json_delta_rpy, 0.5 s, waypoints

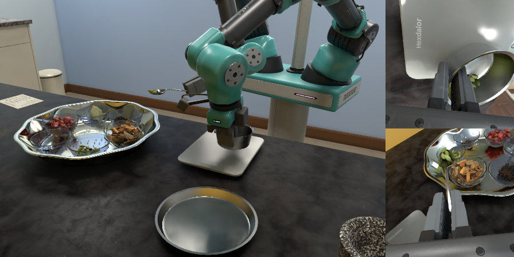R 686 9 158, 85 -41 -33, -44 -90 0, 8. L 736 173 77, -25 -6 -97, -94 -22 25, 9. Camera 1319 566 419, -69 -60 -41, -65 76 0

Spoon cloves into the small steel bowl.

{"right": {"position": {"x": 0.0, "y": -0.2, "z": 0.0}, "grip": 0.00}, "left": {"position": {"x": 11.2, "y": -29.5, "z": -12.5}, "grip": 0.00}}
